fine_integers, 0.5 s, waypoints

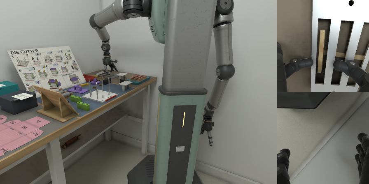R 150 -333 434, 1 -5 -100, 99 11 0, 126, tips 0 -75 145, 23 74 147, 0 74 147, -23 74 147. L 631 399 836, 11 -9 -99, -80 58 -14, 34, tips 0 28 129, 23 -86 142, 0 -24 131, -23 -82 143. Base. Camera -908 322 1207, 93 -11 -34, -11 -99 2
15045,-33311,43380,20743,23065,-546,12610,0,-7538,14505,2303,7372,14671,0,7371,14671,-2303,7371,14671,63066,39926,83568,-14006,27383,-1965,3445,0,2767,12883,2303,-8636,14166,0,-2448,13088,-2303,-8240,14342,0,0,0

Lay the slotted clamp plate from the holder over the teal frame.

15026,-33325,43372,20749,23072,-525,12610,0,-7528,14510,2303,7360,14675,0,7360,14675,-2303,7361,14675,63246,39709,84227,-13903,27209,-2352,1980,0,2497,12746,2303,-9095,13770,0,-1998,12851,-2303,-8305,14277,-15,-7,-1
